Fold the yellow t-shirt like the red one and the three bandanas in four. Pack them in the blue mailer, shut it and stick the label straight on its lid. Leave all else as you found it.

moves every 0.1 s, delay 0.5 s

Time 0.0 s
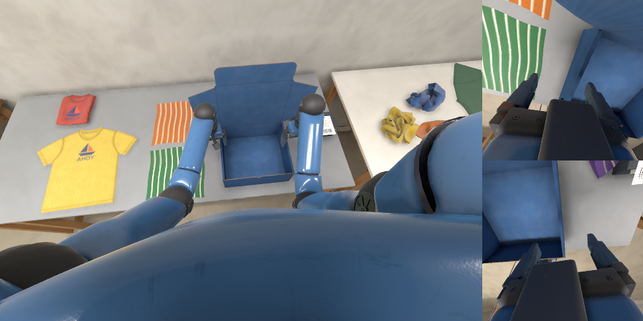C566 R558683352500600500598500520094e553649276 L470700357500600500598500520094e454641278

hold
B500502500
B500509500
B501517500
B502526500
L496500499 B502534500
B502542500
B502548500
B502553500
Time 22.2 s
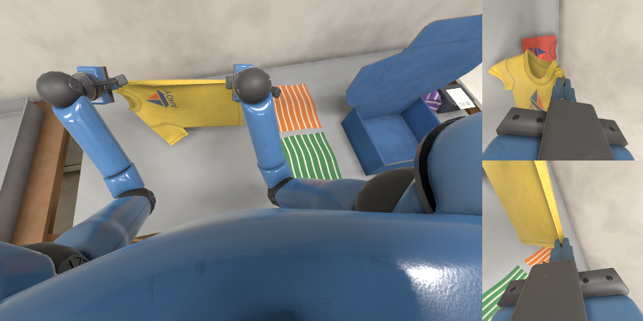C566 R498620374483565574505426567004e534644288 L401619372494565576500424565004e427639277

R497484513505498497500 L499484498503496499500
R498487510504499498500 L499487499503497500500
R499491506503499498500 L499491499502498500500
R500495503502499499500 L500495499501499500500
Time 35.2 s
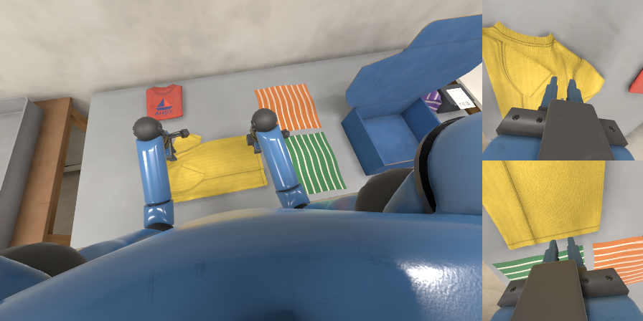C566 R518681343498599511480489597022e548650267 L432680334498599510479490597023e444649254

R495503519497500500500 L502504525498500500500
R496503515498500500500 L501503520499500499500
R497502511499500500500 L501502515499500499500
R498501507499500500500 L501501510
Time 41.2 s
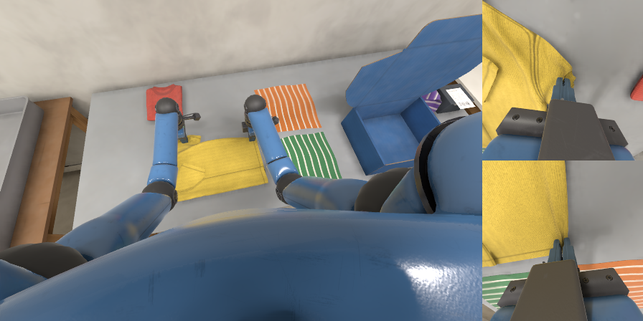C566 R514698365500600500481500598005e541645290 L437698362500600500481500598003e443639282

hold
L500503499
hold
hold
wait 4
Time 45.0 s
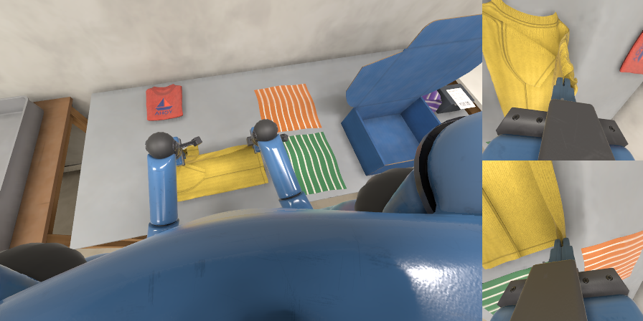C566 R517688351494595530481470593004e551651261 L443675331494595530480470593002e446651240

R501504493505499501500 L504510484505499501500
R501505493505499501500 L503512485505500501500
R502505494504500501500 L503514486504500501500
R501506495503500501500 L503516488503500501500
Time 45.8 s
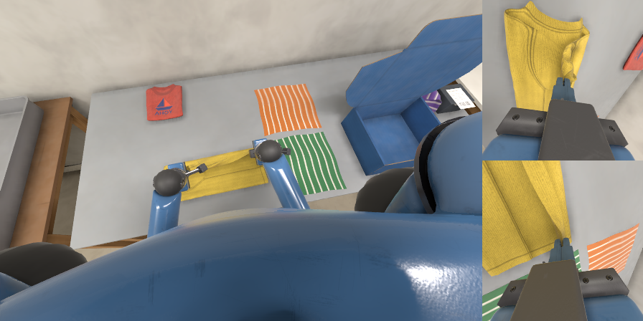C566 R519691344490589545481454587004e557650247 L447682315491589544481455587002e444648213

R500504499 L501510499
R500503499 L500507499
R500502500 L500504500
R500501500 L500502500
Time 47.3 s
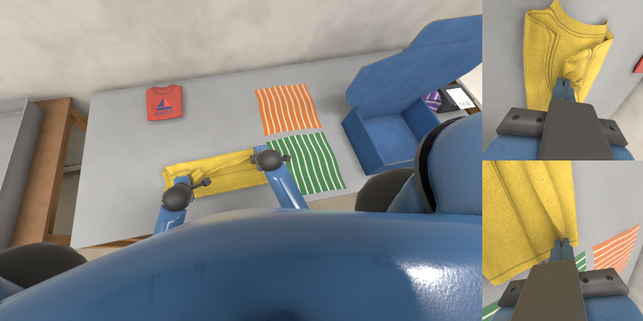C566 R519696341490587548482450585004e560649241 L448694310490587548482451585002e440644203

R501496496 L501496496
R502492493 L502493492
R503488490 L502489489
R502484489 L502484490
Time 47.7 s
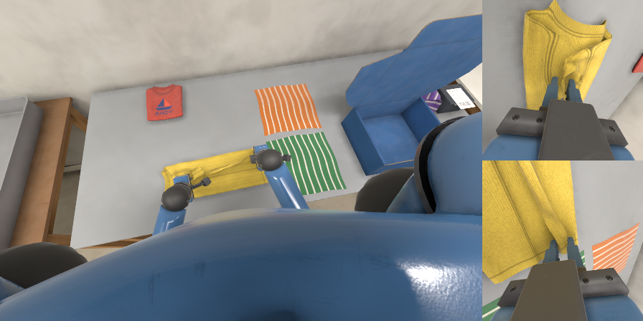C566 R519695341490587548482450585020e560649241 L448693310490587548482451585020e440644203

R500482491498500500500 L501481491498500500500
R495482493493500499500 L497483493493500499500
R490483495489500498500 L493485496489500498500
R486485496488500497500 L490487497488500497500
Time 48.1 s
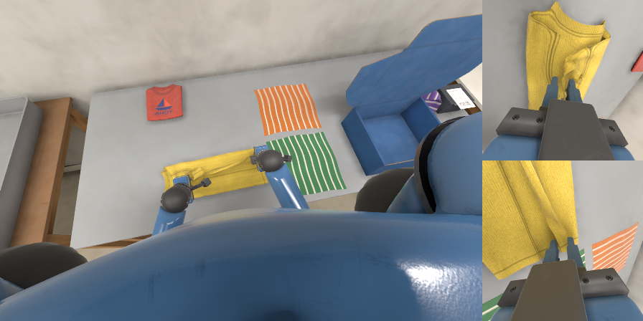C566 R519693340490587548482451585020e561649240 L449692309490587548481451585020e439643201

R484486496489501497500 L489488497489501497500
R484487496491501498500 L489490497491500498500
R486489497493500499500 L491491498493500499500
R491493498495500499500 L493494499495500499500
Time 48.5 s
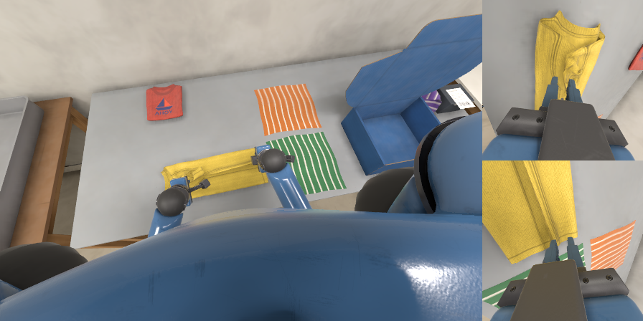C566 R519685336490589545481454587020e562649241 L449684304490589544481455587020e439643201

R495496499497500500500 L496496499
R497498500 L498498500499500500500
hold
R500500499 L500500500
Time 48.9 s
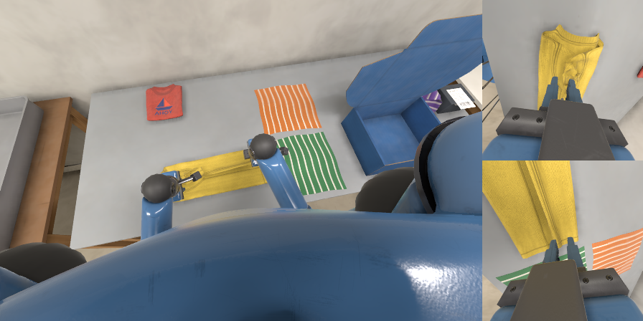C566 R513679333494595530481469593020e556651252 L444678302494595529480470593020e446647209

hold
R500500500500500500508 L500500499500500500508
R497500501499499499500 L500500499500501501500
R494500502499497499500 L499500499499503501500
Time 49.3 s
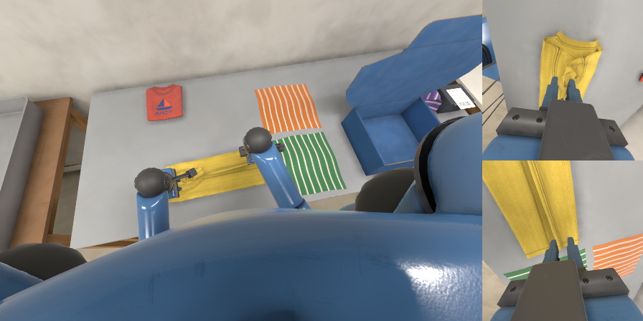C566 R510677333494597525481474595020e553651256 L442676302495597525480475595020e447648213

R490500503499495499500 L498500499499505501500
R485500504499493499500 L497500498499507501500
R478500505499490499500 L496500496499509502500
R473500506499488499500 L496500495498512502500
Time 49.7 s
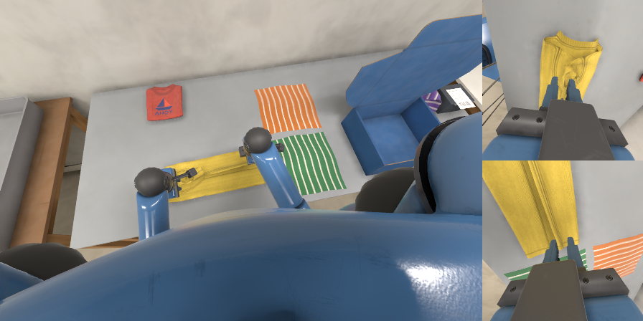C566 R510677333494597525480474595020e553651256 L442676302495597525480475595020e447648213

R470500507498486498500 L496501495498514502500
R468501507497485498500 L495501495498515503500
R468501506497485498500 L495501495498515503500
R469501505498484498500 L495501495498515503500
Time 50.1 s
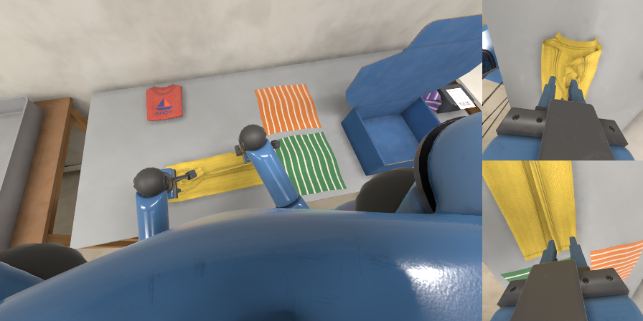C566 R505677334494597523473476593028e551651260 L441677301495597524488476596028e447648213

R469501504498484498500 L495501495498515503500
R470501504498485498500 L495502496498515503500
R470501502498484498500 L496502496498515503500
R471502501498484498500 L496502496498516503500
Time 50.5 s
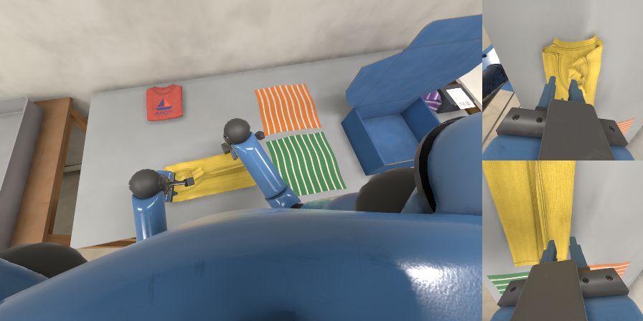C566 R494677337493598520457479588028e544650269 L440677300497597522505478597028e449647212

R471502499497485498500 L496502497498516503500
R472502497497485499500 L497502497498515503500
R473502495498484499500 L497502498498515503500
R473502493498484498500 L497503498498515502500
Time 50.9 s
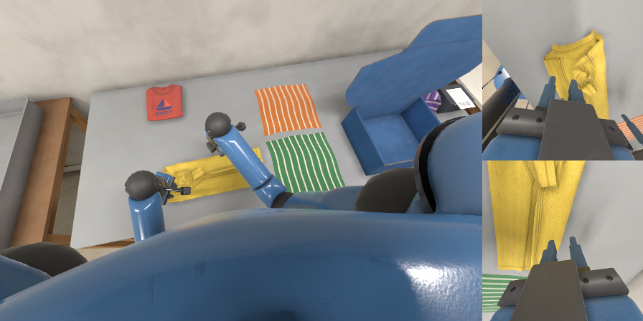C566 R479678339492599513434485574028e535647277 L437678297497598520532482593028e450647211

R471503491499485498500 L497504498498515502500
R469504491499485499500 L497504498498515502500
R469505491499484499500 L497505498498515502500
R469506491499484498500 L497506499498515502500
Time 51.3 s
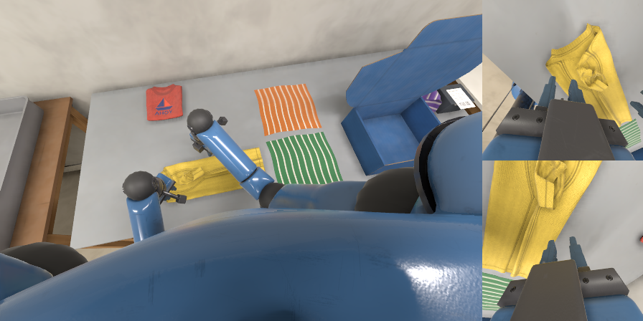C566 R467679339493599508420490559028e526644282 L436678296497598518551486585028e451647211

R469507490500484498500 L497507499498515502500
R470507490500484499500 L498508499498515502500
R471508491499484499500 L498509498498515501500
R471508491499485499500 L498509498498515501500
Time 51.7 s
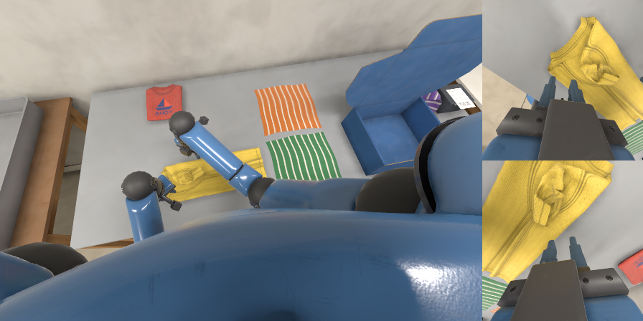C566 R453681335494600504407493535028e518640285 L434680295497599515572491569028e452647212

R473508492499486499500 L499509499498514502500
R476508493500487499500 L499508499499513502500
R480507494500489499500 L499507499499511501500
R485505495500491500500 L500505499499508501500
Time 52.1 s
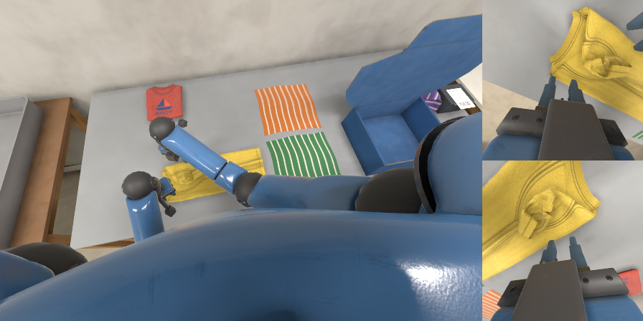C566 R439684331497600502401497511028e508634287 L433684294498599513586496550028e452647212

R490503496500494500500 L500503500499505501500
R494502497500497500500 L501502500500503500500
hold
hold
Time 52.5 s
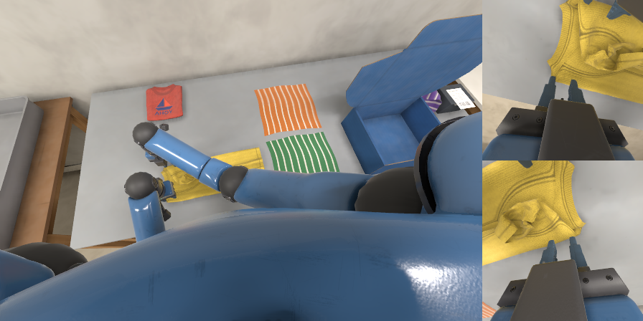C566 R427688328499600500401499489028e498627289 L432688294498599510595499530028e453647212

L500500500500500500500
hold
hold
R500501500 L500501500
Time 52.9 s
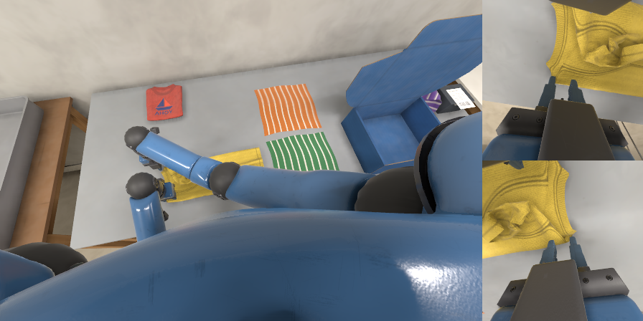C566 R422690326500600500402500479028e493622289 L432689294498600510598500522028e453647212

R500504500 L500503500
R501507499 L500507500
R501510498 L500510501
R501512498 L500512501
R501511498 L500511501
R501508499 L500508500
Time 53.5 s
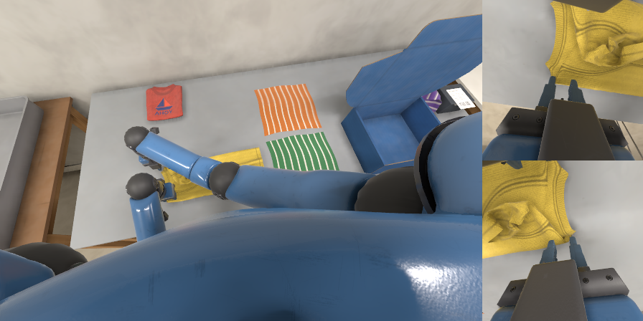C566 R422690326500600500402500479028e493622289 L432690294498600510598500521028e453647212

R501505499 L501504500
L501502500
hold
hold
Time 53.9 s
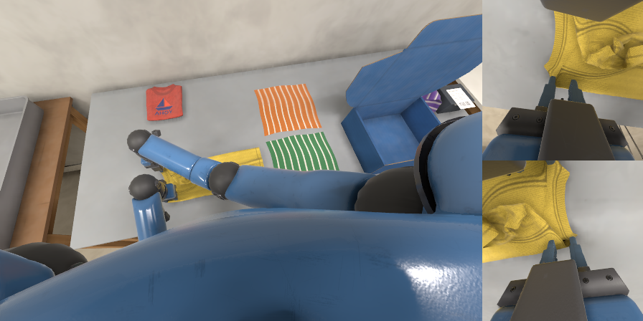C566 R422694325500600500402500479028e493622289 L432693294498600510598500521028e453647212

hold
hold
R500502500 L500500500
L500501500
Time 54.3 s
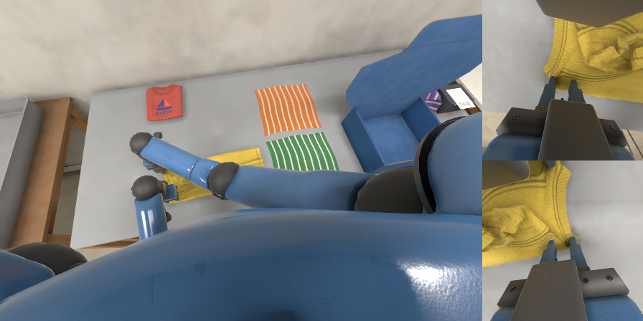C566 R423697325500600500402500479028e493622289 L432696294498600510598500521028e453647212

R500501500
R500501500
R500502500 L500501500
hold
R500502500 L500501500
hold
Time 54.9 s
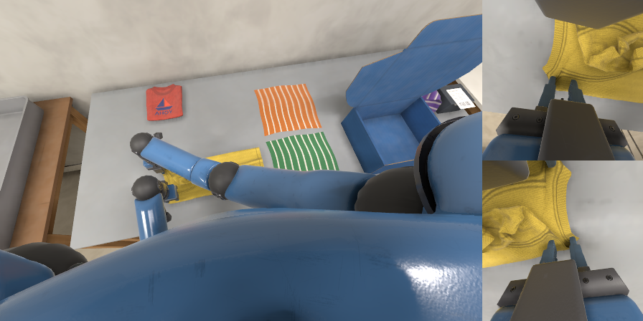C566 R423697325500600500402500479028e493622289 L432697294498600510598500521028e453647212

hold
R500502500499500500497 L500500500500500500497
R500502500499500500496 L500501501
R500502500500500500508
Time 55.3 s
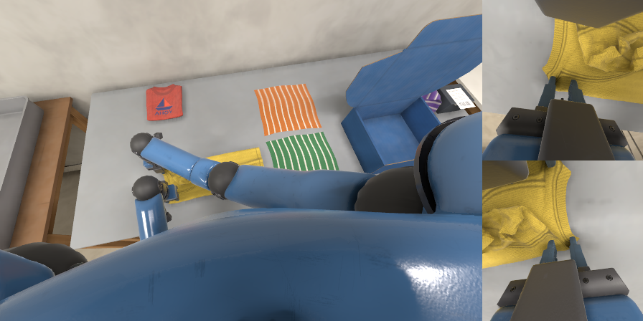C566 R423697325500600500402500479028e492622289 L432697294498600510598500521028e453647212

L499501500500500500496
L499501500500500500497
R500502500500500500497
L500501500500500500497
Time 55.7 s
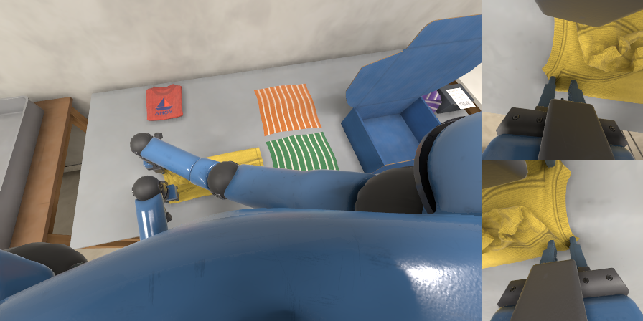C566 R423698325500600500402500479028e492621290 L432697294498600510598500521028e453647212

L500502500
L500502500499500500497
R500502500499500501497
L499502500500500500497
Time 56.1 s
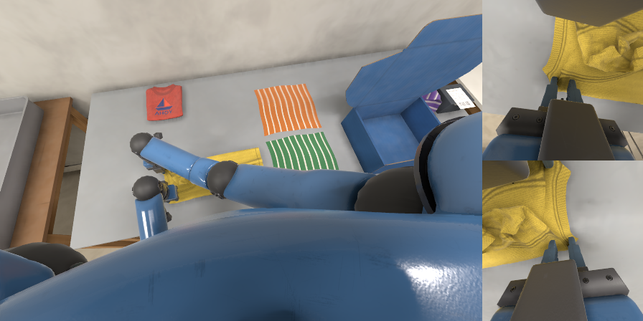C566 R422698325500600500402500479026e492621290 L432698294498600510598500521022e452647212

R500503500500500500497
L499502500500500500497
R500502499500500500497
L499502501500500501497
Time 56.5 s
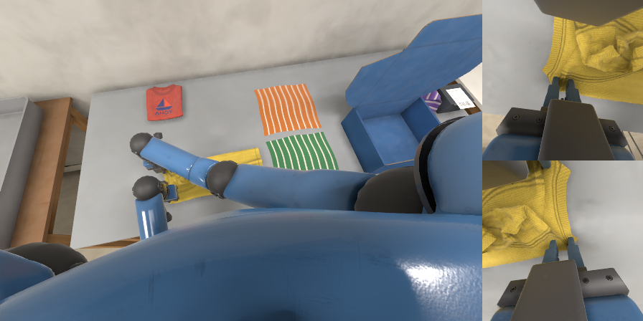C566 R423698325500600500402500479022e491621290 L432698295498600509598500521017e452647212

R499503500500500500497
L500502500500500500497
R500502500500500500497
hold
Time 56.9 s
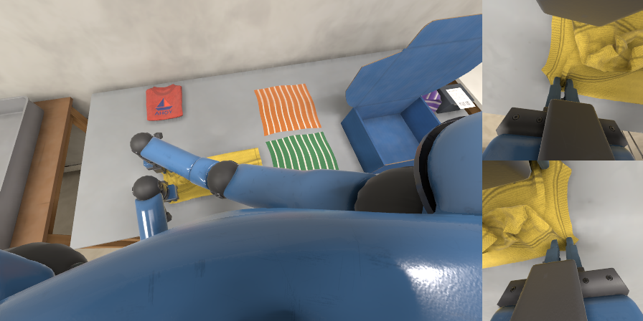C566 R423698325500600500402500479017e491621290 L432698295499600510598499521012e452647212

R500502500499500500497
hold
R501503500500500500500 L499501500500500500496
L499502500500500500497
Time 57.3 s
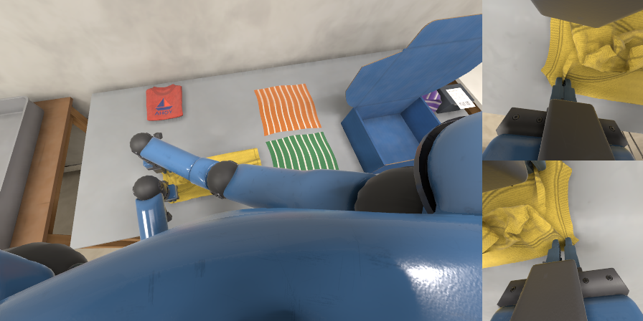C566 R422698325500600500402500479012e491621290 L432698295498600510598500521005e452647212

hold
hold
hold
L500502500499500500508
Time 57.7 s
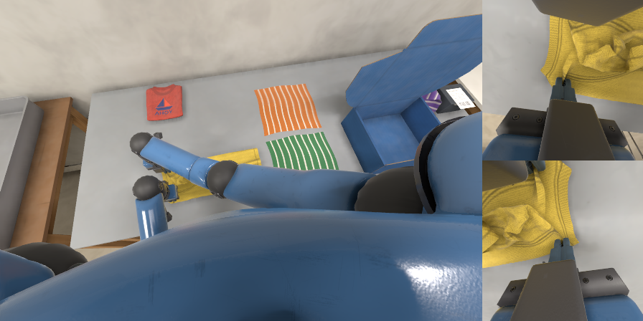C566 R422698325500600499402500479005e491621290 L432698295498600510598500521005e452647212

hold
L500502500500500500508
R501502500
hold
R501503500
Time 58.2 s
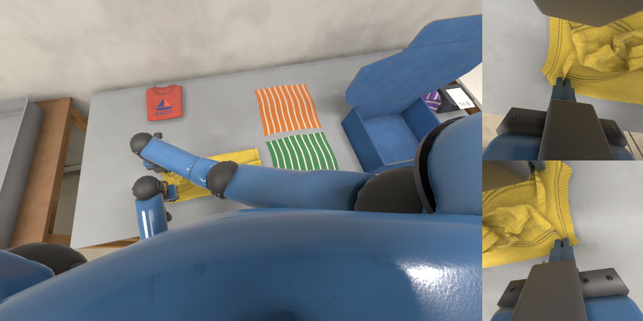C566 R422698325500600500402500479005e492621290 L432698295498600510598499521004e452647212

hold
hold
R501501500500500500497 L500500500500500501504
R501498500499500501500 L500497501501500502500
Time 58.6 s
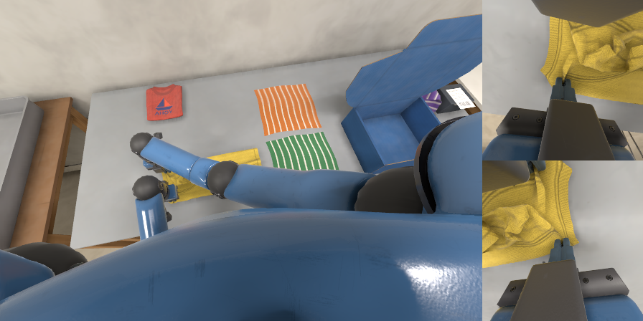C566 R422698325500600500402500479005e492621290 L432698295498600510598500521005e452647212

R502494500499500502500 L501492501502500503500
R504489501499500502500 L503488500502500503500
R505486501498500502500 L505485500503500504500
R506483501498500503500 L506483501503500504500
R507483501498500504504 L507483502503500505500
R509484502498500504500 L508484502503500505500
R510485503498500504500 L510485501503500505500
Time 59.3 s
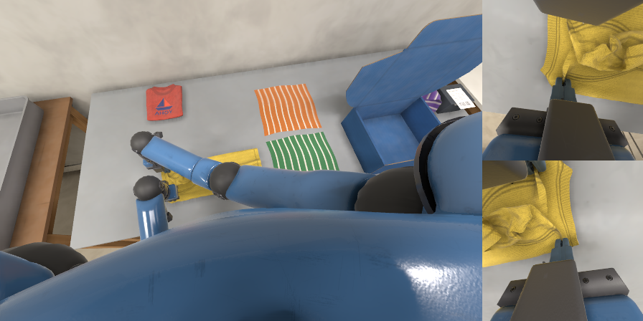C566 R423696325499600499402498479002e494623289 L432697295496599511598501521005e452647211

R510485503498500503500 L511486501502499505500
R511486503498500503500 L512486502502499504500
R511486503498500503500 L511486502502500504500
R510489502498500502500 L510488502502500503500
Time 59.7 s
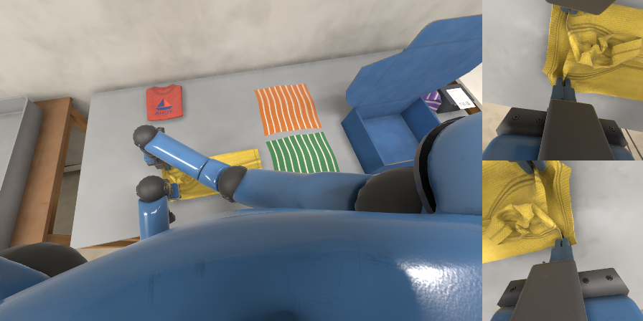C566 R426689325493600496402493479002e499628288 L435689295489598515597507521004e449646208

R509490503499500502500 L510490501501500503500
R507493502499500502500 L507492501501500502500
R504496501 L504495501
hold
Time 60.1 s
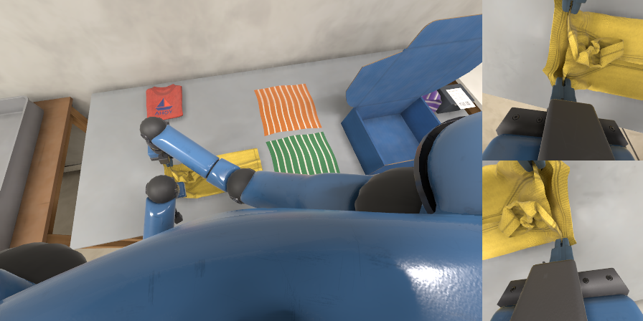C566 R429683327488599494403487479002e505632288 L439683296483597519597513522004e444646208

R500499500
hold
hold
L500500500500500501500
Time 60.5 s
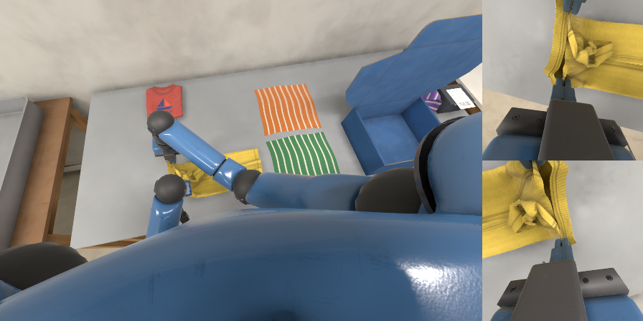C566 R434678328484598491404483480002e508634288 L444678296478595521596517523004e440647210

B500497500
B500490500
B500479500
B500468500
B500458500
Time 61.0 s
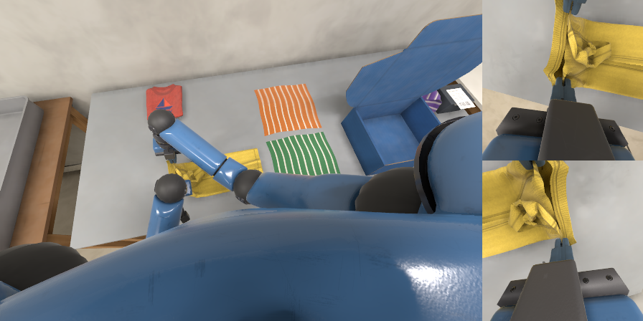C566 R434678328484598491404483480002e508634288 L444677297478595521596517523004e440647210

B500450500
L503499500 B500445500
B500442501
B500442501
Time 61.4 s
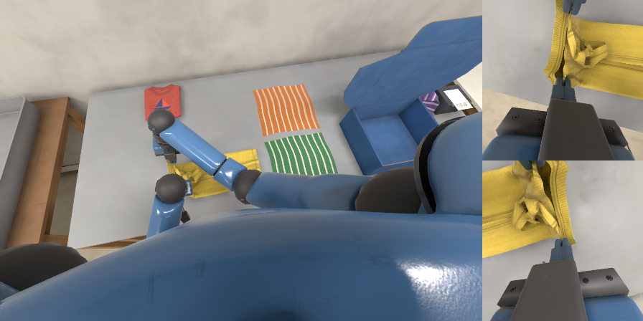C566 R435678328485598491404483480002e510634289 L445678297478595522596517523004e442647211

B500442500
B500445500
B500450500
B500457500
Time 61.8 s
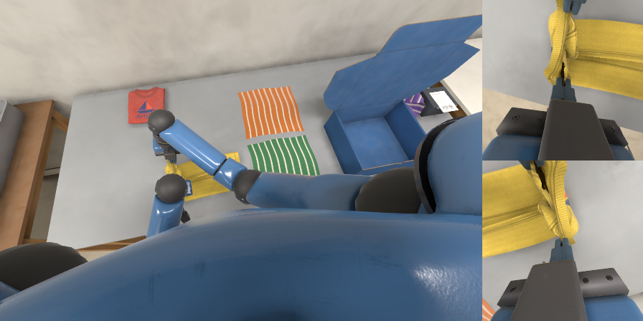C566 R434678328484598491404483480002e508634288 L444677297477595521596518523004e440647210

B500465500
B500475500
B500486500
hold
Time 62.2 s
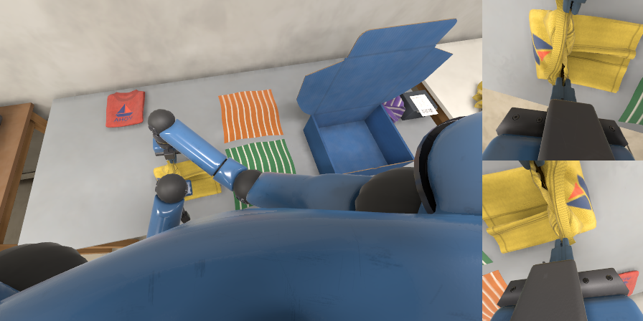C566 R434678328484598491404483480002e511634289 L444677297477595521596518523004e443647211

hold
B500500500
hold
hold
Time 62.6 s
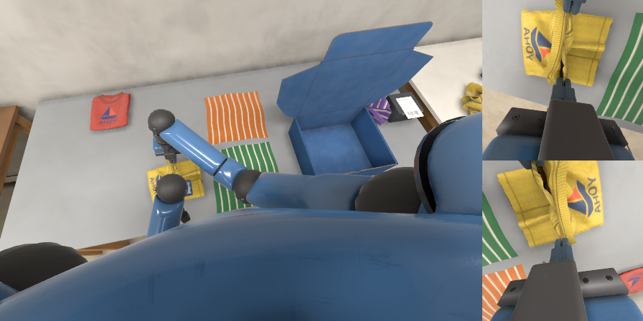C566 R434677328484598491404482480002e507634288 L444677296477595521596518523004e439647210

hold
hold
hold
hold
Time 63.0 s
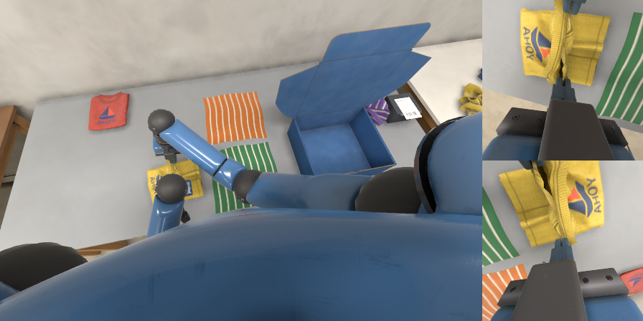C566 R434678328484598491404483480002e509634289 L444677297477595521596518523004e440647210

hold
hold
hold
hold
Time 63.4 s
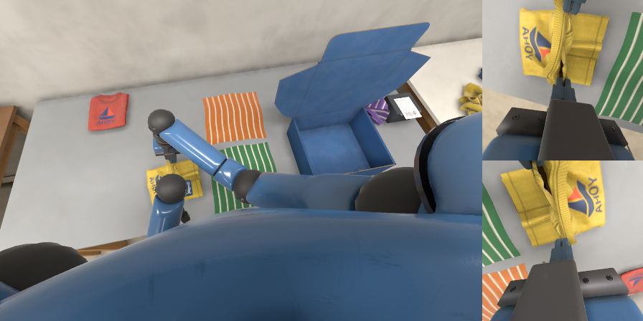C566 R434677328484598491404483480002e508634288 L444677296477595521596518523004e439647210

hold
R501501500500500501500 L501501500500500501500
R503502501 L502502501
R505503502499500503500 L505503501499500503500
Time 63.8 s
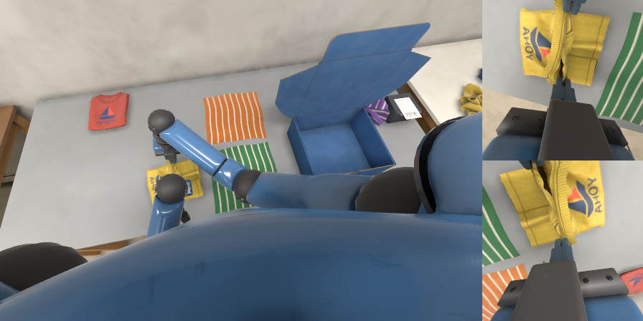C566 R434678328484598491404483480002e509634289 L444677297477595521596518523004e440647210

R507505502498500504500 L507505502499499504500
R509508502497500505500 L509507503499499505500
R509509504498500506500 L509509503499499506500
R509509503498500506500 L509509503499499506500
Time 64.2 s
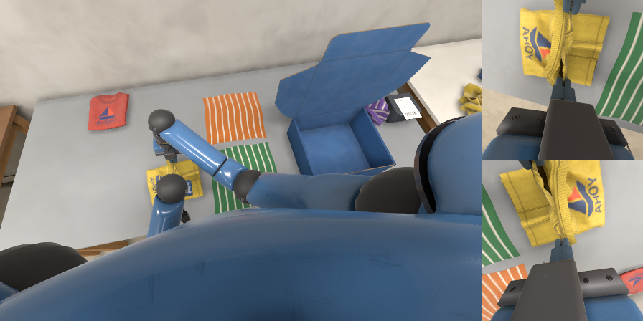C566 R435678328484598491404482480002e509634288 L444678297477595521596518523004e440647210

R509509503497500507500 L509509502499499506500
R509510503497500507500 L508509502499500506500
R508510503497501507500 L508510502498500506500
R507510502497501506500 L507510502498499506500
